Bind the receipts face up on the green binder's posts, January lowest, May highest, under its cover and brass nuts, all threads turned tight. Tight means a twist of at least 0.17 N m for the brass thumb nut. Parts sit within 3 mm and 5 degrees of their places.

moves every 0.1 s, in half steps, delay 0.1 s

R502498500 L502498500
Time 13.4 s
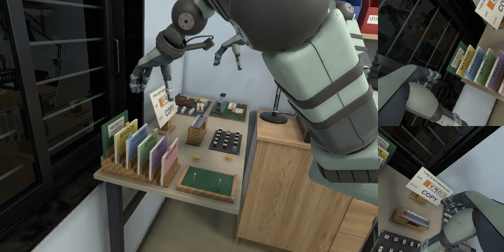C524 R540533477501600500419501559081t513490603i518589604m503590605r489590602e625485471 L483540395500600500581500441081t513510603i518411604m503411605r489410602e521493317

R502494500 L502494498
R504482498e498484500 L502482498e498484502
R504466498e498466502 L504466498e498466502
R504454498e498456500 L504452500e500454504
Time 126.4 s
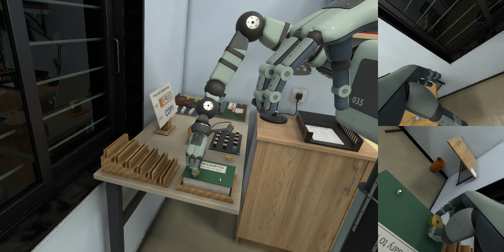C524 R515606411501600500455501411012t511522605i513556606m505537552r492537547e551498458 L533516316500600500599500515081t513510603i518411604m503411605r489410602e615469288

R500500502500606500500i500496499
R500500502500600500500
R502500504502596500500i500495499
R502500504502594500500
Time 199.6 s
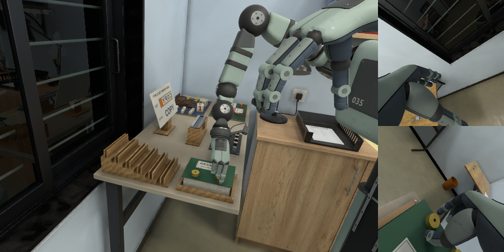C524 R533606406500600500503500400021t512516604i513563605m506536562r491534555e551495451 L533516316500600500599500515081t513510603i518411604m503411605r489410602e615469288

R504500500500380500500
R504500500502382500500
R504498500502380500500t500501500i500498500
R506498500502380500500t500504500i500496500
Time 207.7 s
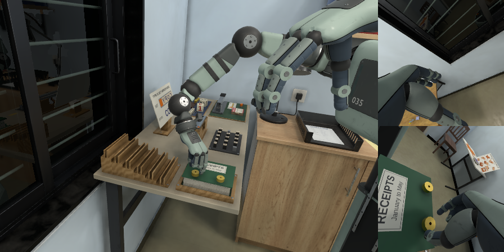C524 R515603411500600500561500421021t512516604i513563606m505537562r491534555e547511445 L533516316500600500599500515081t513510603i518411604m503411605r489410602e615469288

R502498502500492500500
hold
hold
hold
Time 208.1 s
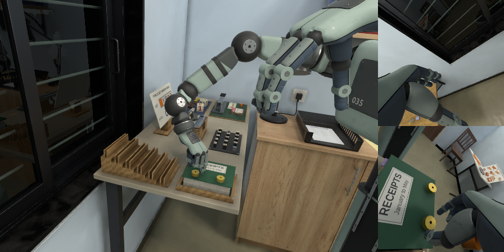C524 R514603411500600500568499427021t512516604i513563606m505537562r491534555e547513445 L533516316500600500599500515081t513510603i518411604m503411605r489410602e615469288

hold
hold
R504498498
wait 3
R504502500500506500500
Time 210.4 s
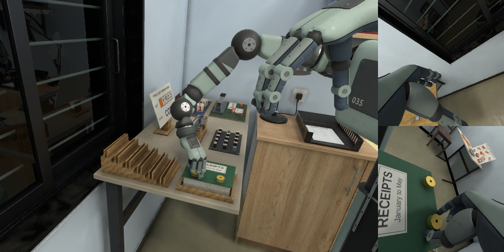C524 R515607411500600500549500413021t512516604i512563606m505537562r491534555e547512446 L533516316500600500599500515081t513510603i518411604m503411605r489410602e615469288

Rt500506500i500493500
Rt500507500i500494500
Ri500493500
R502504500t501506499i501492499
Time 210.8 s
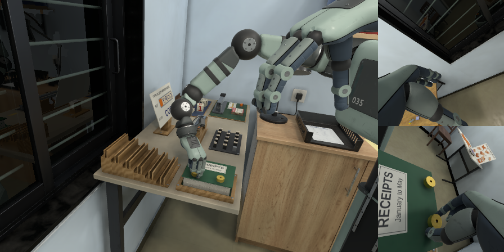C524 R515607411500600500549500413013t512521605i512557606m505537562r491534555e547512446 L533516316500600500599500515081t513510603i518411604m503411605r489410602e615469288

Rt501503499i501496499
R502502502t501516495i502485495m500500499r500500499
Rt503528489i505473488m500500497r500500497
Rt504536483i507466482
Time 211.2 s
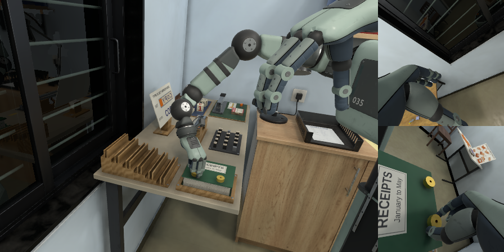C524 R515607411500600500549500413010t513523605i513554606m505537562r491534555e547512446 L533516316500600500599500515081t513510603i518411604m503411605r489410602e615469288

Rm500500497
Rm500500497r500500498
Rr500500498
Rm500500497r500500498
hold
R504502502500510500500m500500498r500501498
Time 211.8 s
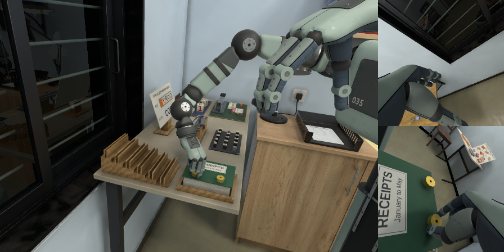C524 R515607411500600500549500413008t513524604i513553606m505537556r491534550e547512446 L533516316500600500599500515081t513510603i518411604m503411605r489410602e615469288

R504504502500524500500m500500498
R502502502500540500500
R502502502502552500500m500501498r500501498
R500502502502558500500
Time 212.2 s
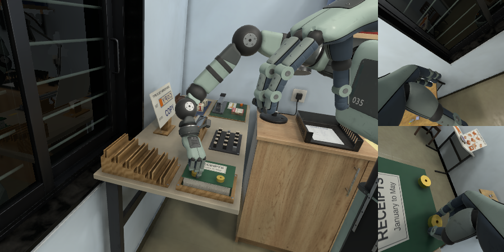C524 R515607411501600500530499405008t509524604i513553605m505537554r491535549e547509448 L533516316500600500599500515081t513510603i518411604m503411605r489410602e615469288

R500502502500560500500
R498504502500562502500t511534484i506468482
R498502502500562502500
R498502502502560500500t514534484
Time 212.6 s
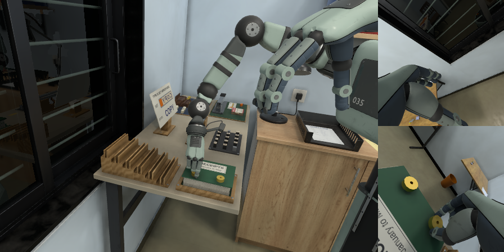C524 R515607410500600500486500401008t506524604i514552605m505538553r491536547e549502451 L533516316500600500599500515081t513510603i518411604m503411605r489410602e615469288

R500502504502558500500
R500502504500546500500
R502502504500536500500
R502504504500530500500
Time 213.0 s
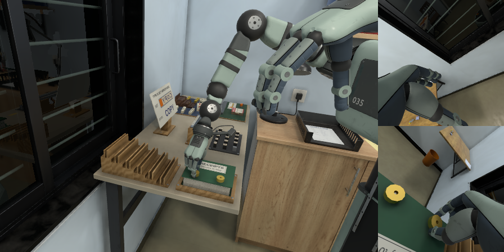C524 R515607410501600500451500413009t508524604i514552605m505538553r491536547e550498453 L533516316500600500599500515081t513510603i518411604m503411605r489410602e615469288

R502502504502528500500
R502502504502528500500t513535482i506469483
R502504504500526500500
R504504504500526500500
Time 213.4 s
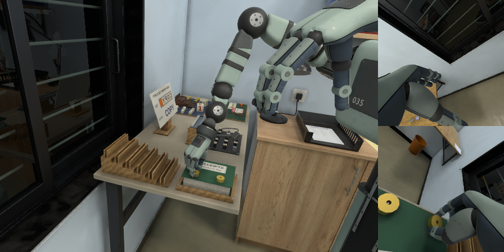C524 R515607410500600500434500425009t510524604i513552605m505538553r491536547e550496452 L533516316500600500599500515081t513510603i518411604m503411605r489410602e615469288

R504502502500528500500
R504502502500528500500
R504504500500528500500
R504504500500528500500
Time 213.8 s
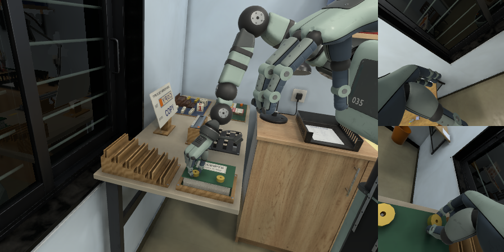C524 R514607411500600500421500439009t514524604i513553605m505538553r491536547e551495451 L533516316500600500599500515081t513510603i518411604m503411605r489410602e615469288

R506502500500526498500
R504502500500520498500
R504502500500512500500
R504502500500510500500t507534483
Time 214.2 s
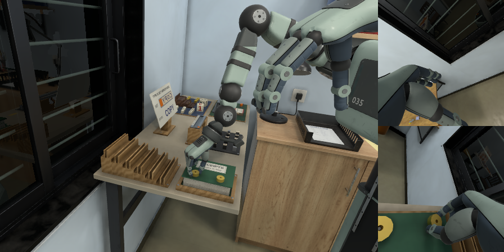C524 R514607411500600500412500453009t514524604i513553605m505538553r491536547e551495448 L533516316500600500599500515081t513510603i518411604m503411605r489410602e615469288

R504502500500510498500
R504504500500510498500
R504504500500510500500
R506502500500516500500
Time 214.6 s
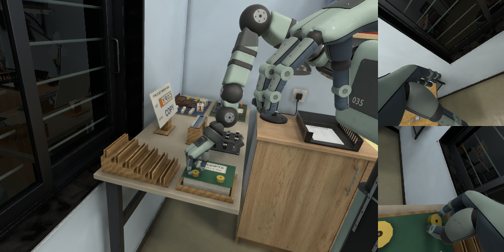C524 R514607411500600500409500459009t514524604i513553605m505538553r491536547e550495447 L533516316500600500599500515081t513510603i518411604m503411605r489410602e615469288

R504502500500522498500
R504504500500520498500
R504504500500514500500
R504504500502510500500
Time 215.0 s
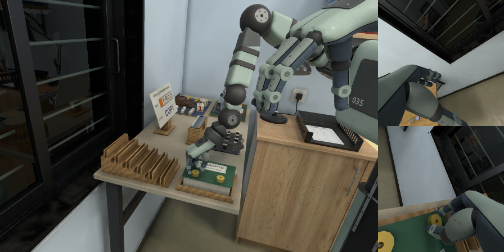C524 R514607411500600500404500471009t513524604i513553605m505538553r491536547e550495445 L533516316500600500599500515081t513510603i518411604m503411605r489410602e615469288

R504502500500510498500
R504504500500510498500
R504504500500510498500
R504504500500516498500
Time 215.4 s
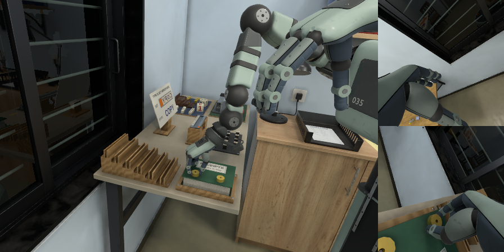C524 R514607411500600500402500478009t513524604i513553605m505538553r491536547e550495443 L533516316500600500599500515081t513510603i518411604m503411605r489410602e615469288

R504502500500524498500
R504504500500526500500
R504504498500528500500
R504504500500528498500
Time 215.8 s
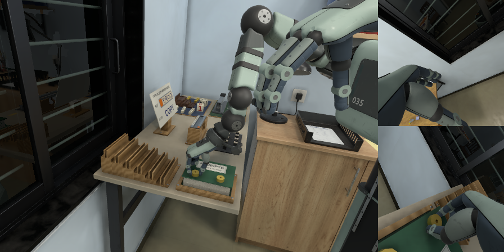C524 R514607411499600500400499494009t513524604i513553605m505538553r491536547e550496440 L533516316500600500599500515081t513510603i518411604m503411605r489410602e615469288

R504502500500526498500
R504504500500520498500
R504504498500514498500
R506502500500512500500
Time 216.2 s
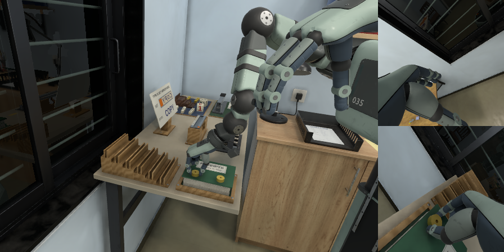C524 R514607411500600500401500510009t513524604i513553605m505538553r491536547e550497436 L533516316500600500599500515081t513510603i518411604m503411605r489410602e615469288

R504504500500510500500
R504504498500510498500
R504504498500510498500
R504504500498516498500
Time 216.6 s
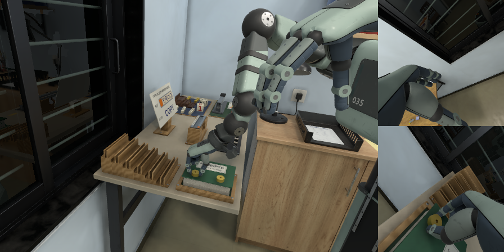C524 R514607411499600501402499517009t513524604i513553605m505538553r491536547e550498434 L533516316500600500599500515081t513510603i518411604m503411605r489410602e615469288

R504502500498522498500
R504504500500520498500
R504504498500514498500
R506504500500512498500
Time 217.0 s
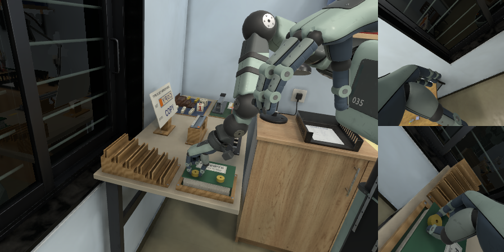C524 R514607411500600500404500530009t513524604i513553605m505538553r491536547e550499431 L533516316500600500599500515081t513510603i518411604m503411605r489410602e615469288

R504504500500510500500
R504504500500510500500
R504504500498510498500
R504504500498510498500
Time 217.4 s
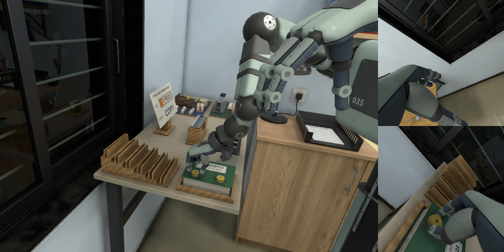C524 R514607411499600500407499536009t513524604i513553605m505538553r491536547e550500429 L533516316500600500599500515081t513510603i518411604m503411605r489410602e615469288

R504504500500510498500t507534484
R504504498500510498500
R504504500500510498500
R506504500500510498500
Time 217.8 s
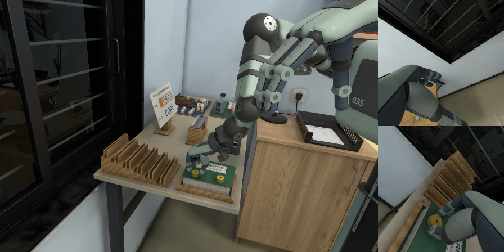C524 R514607411499600500409499542009t512524604i513553605m505538553r491536547e550501428 L533516316500600500599500515081t513510603i518411604m503411605r489410602e615469288

R506504500500512498500
R506504500498518498500
R506504500498522498500
R506504500500520498500
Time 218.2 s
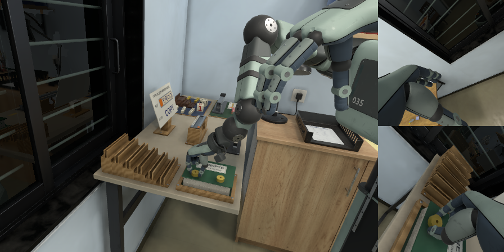C524 R514607411499600500414499552009t510524604i513553605m505538553r491536547e550502427 L533516316500600500599500515081t513510603i518411604m503411605r489410602e615469288

R506504500500514498500t511534483
R506504500500512498500
R506504502498510498500
R506504500498510498500
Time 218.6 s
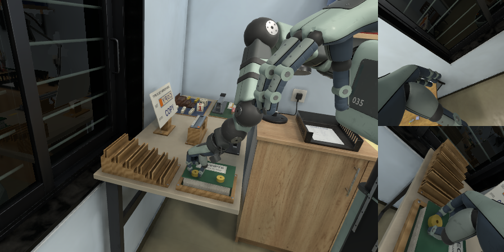C524 R514607411499600501420499560009t510524604i513553605m505538553r491536547e551504425 L533516316500600500599500515081t513510603i518411604m503411605r489410602e615469288

R506504500500512498500
R506504500500518498500
R506504500498524498500
R506504500498526498500
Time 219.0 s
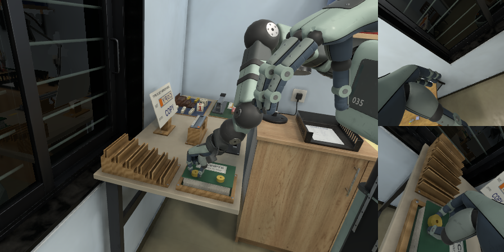C524 R514607411499600501427499568009t511524604i513553605m505538553r491536547e551505423 L533516316500600500599500515081t513510603i518411604m503411605r489410602e615469288

R506504500500528498500
R506504500500528498500
R506504500498526498500
R506504500498520498500
